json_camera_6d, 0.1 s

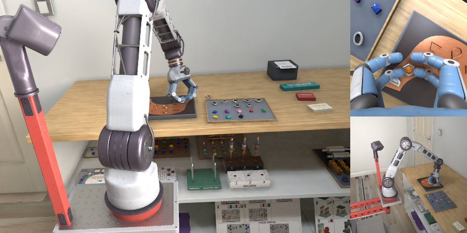R 39 -62 1204, 23 96 17, -86 28 -43, 13, tips 18 -18 129, 18 11 128, -18 18 131, -18 -17 131. Base. Camera 518, -5 -89 -45
{"arm": {"position": [0.039, -0.062, 1.204], "rotation": [0.461, 0.048, -0.886, -0.858, 0.281, -0.431], "gripper": 0.013, "thumb": [0.018, -0.018, 0.129], "index": [0.018, 0.011, 0.128], "middle": [-0.018, 0.018, 0.131], "ring": [-0.018, -0.017, 0.131]}, "base": [0.000, 0.000, 0.000]}

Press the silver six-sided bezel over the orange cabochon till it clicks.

{"arm": {"position": [0.045, -0.074, 1.195], "rotation": [0.461, 0.051, -0.886, -0.858, 0.282, -0.430], "gripper": 0.031, "thumb": [0.018, -0.023, 0.130], "index": [0.018, 0.024, 0.130], "middle": [-0.018, 0.025, 0.131], "ring": [-0.018, -0.024, 0.131]}, "base": [0.000, 0.000, 0.000]}
